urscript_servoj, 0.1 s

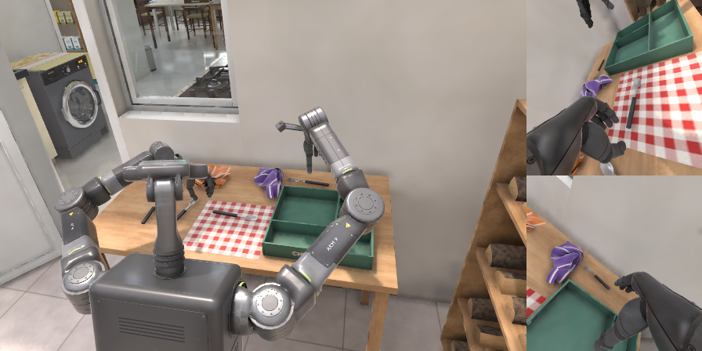R joints 127 37 -78 69 75 -85 31, 701 -249 971, 0 0 -100, 100 0 0, 96, tips 15 -12 123, 21 106 124, 4 106 125, -13 107 122, -28 104 102. L joints 114 42 -79 87 101 -68 -12, 623 139 852, 0 0 -100, -55 84 0, 34, tips 15 -22 125, 21 -71 125, 4 -71 125, -13 -72 121, -28 -74 109. Torso joints 91. Base. Camera -382 -347 1605, 82 21 -53, 20 -98 -6
servoj([2.2134, 0.6437, -1.3585, 1.2094, 1.3164, -1.4846, 0.5493]) # right
rq_move(0) # right
set_thumb([0.015, -0.012, 0.123]) # right
set_index([0.021, 0.106, 0.124]) # right
set_middle([0.004, 0.106, 0.125]) # right
set_ring([-0.013, 0.107, 0.122]) # right
set_little([-0.028, 0.104, 0.102]) # right
servoj([1.9924, 0.7395, -1.3805, 1.5197, 1.7554, -1.1899, -0.2086]) # left
rq_move(164) # left
set_thumb([0.015, -0.022, 0.125]) # left
set_index([0.021, -0.071, 0.125]) # left
set_middle([0.004, -0.071, 0.125]) # left
set_ring([-0.013, -0.072, 0.121]) # left
set_little([-0.028, -0.074, 0.109]) # left
set_torso([0.091])
set_base([0.000, 0.000, 0.0000])

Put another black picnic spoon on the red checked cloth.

servoj([1.9584, 0.7478, -1.3300, 1.4339, 1.8669, -1.2747, -0.4791]) # left
rq_move(165) # left
set_thumb([0.015, -0.022, 0.124]) # left
set_index([0.021, -0.072, 0.125]) # left
set_ring([-0.013, -0.071, 0.121]) # left
